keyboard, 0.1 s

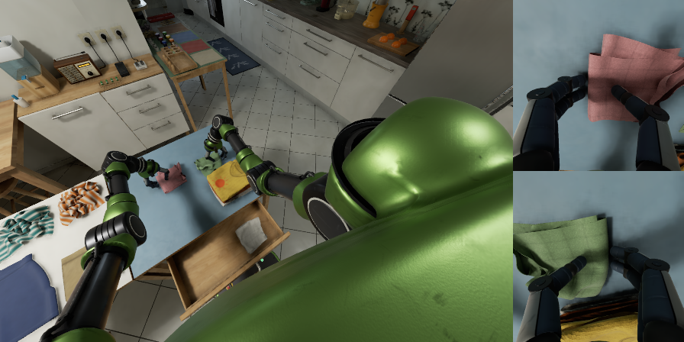R -215 777 567, 0 100 0, 90 0 44, 34, tips 0 -26 145, 12 25 146, -12 25 146. L -491 777 420, 1 100 0, 79 0 61, 36, tips 0 27 145, 12 -26 147, -12 -26 147. Base. Camera 1619, 0 85 53, 100 0 0

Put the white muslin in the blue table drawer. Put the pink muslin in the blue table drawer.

R> f2 L> f1
